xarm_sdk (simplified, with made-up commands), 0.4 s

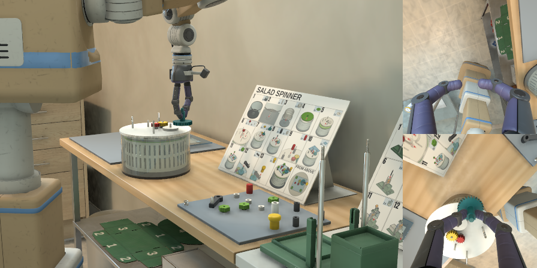R 415 -365 197, -2 0 -100, -93 36 2, 9, tips 0 -11 145, 0 15 146. L 481 176 251, -2 1 -100, 32 -95 -2, 26, tips 0 22 130, 0 -21 130. Base. Camera -1320 -586 500, 97 9 -21, 9 -100 -1
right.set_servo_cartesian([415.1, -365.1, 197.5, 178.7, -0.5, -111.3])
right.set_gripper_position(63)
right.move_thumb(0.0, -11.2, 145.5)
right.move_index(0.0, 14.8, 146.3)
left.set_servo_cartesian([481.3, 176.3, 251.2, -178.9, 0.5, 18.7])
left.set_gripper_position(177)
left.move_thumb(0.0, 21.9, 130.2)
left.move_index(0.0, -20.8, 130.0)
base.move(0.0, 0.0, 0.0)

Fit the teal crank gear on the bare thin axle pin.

right.set_servo_cartesian([465.1, -319.8, 197.6, 178.9, -0.2, -101.3])
right.set_gripper_position(0)
right.move_thumb(0.0, 9.5, 134.8)
right.move_index(0.0, -16.9, 128.6)
left.set_servo_cartesian([481.5, 177.2, 251.4, -178.9, 0.6, 18.7])
left.set_gripper_position(182)
left.move_thumb(0.0, 22.5, 129.6)
left.move_index(0.0, -21.1, 130.2)
